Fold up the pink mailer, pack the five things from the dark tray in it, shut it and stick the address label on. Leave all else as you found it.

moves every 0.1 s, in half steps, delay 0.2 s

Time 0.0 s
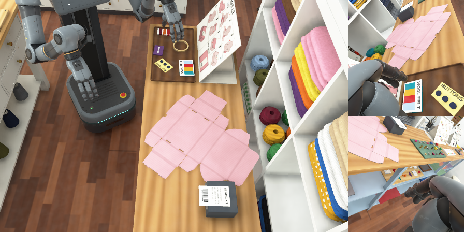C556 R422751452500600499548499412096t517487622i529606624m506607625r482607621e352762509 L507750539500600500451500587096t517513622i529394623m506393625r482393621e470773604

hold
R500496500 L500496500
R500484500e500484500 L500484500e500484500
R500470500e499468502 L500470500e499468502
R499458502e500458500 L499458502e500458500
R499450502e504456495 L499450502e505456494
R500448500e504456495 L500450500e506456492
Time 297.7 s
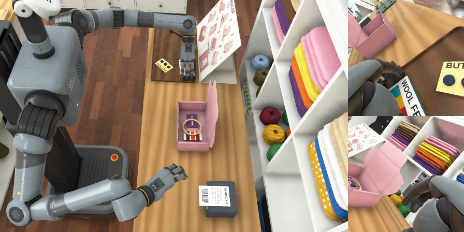C556 R510749350539586532566449556059t517509624i527585625m506585624r484585621e393749323 L527789517500600498496502600096t517523617i530384618m506383619r481383615e443731539

Lt500499500i499505503m500506503r500505503
Li499505503m500506503r500504502
Lt500499500i499505503m500507503r500504502
Lt500495503i499506502m500508503r500504501
Li499505502r500504501
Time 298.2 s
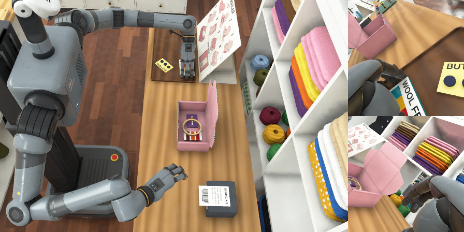C556 R510749350539586532566449556059t517509624i527585625m506585624r484585621e393749323 L527789517500600497496503600096t517520618i529391622m506386622r482391620e443731539

Lt500500499i500499500m500508502r501506500
Lr500503500
Lt500500499r500500501
Lr500499501
Lt500501500
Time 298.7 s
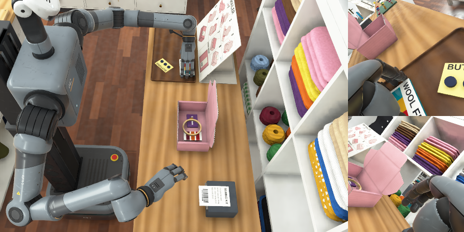C556 R509749350539586532566449556059t517509624i527585625m506585624r484585621e393749323 L527788517500600497496503600096t517520618i529394623m506388623r482396620e443731539

hold
hold
Lt500496502i500502501m500502501
Lt500488504i500507502m500505501r500501500
Lt500481505i499511503m500508501r500502500
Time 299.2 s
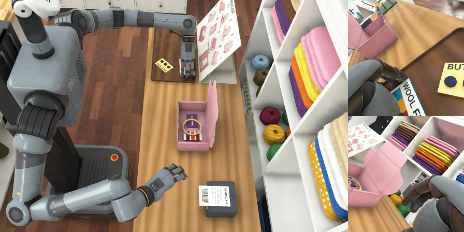C556 R510749350539586532566449556059t517509624i527585625m506585624r484585621e393749323 L527788517500600496496504600096t517521618i529394623m506389623r482395621e443731539

Lt500481505i499513504m500510502r500503501
Lt499484503i499515504r500506502
Li499516504r501507502
Lt500485503m500506501
hold
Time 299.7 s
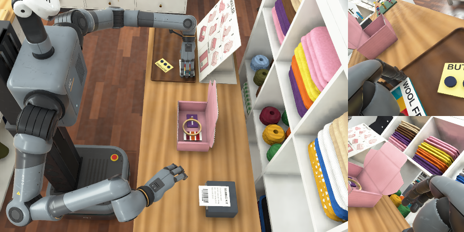C556 R509749350539586532565449556059t517509624i527585625m506585624r484585621e393749323 L527788517500600497496503600096t517514621i529393623m506392623r482393621e443731539

L499506502
L497496503
L495484503
L493466499
L491452498
L488442496
L488440496
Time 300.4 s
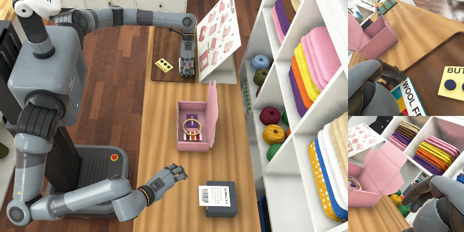C556 R510750350539586532566449556059t517509624i527585625m506585624r484585621e393749323 L526784517500600498496502600096t517515620i529394623m506393624r482394621e442730540

L493462497
hold
hold
hold
L502482447500502500500t499486503i499516504m500504501
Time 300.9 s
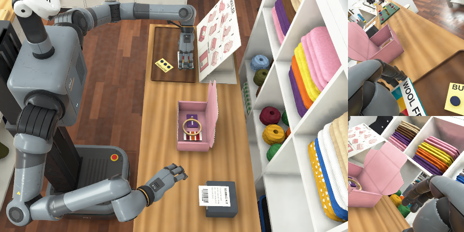C556 R510749350539586532566449556059t517509624i527585625m506585624r484585621e393749323 L524773516500600498496502600096t517515620i529394623m506393624r482394621e439726543

L502462396500504500500e515498494
L503456379501506498500
L503458379501506498500
L506464376500506500500
L507472377
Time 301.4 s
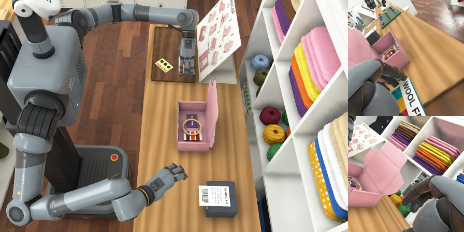C556 R510749350539586532566449556059t517509624i527585625m506585624r484585621e393749323 L524768502500600498498502600096t517516620i529394624m506394624r482394621e442726542

L507482377
L508490373
L509496371
L509500371
L511500372t500486503m500503500
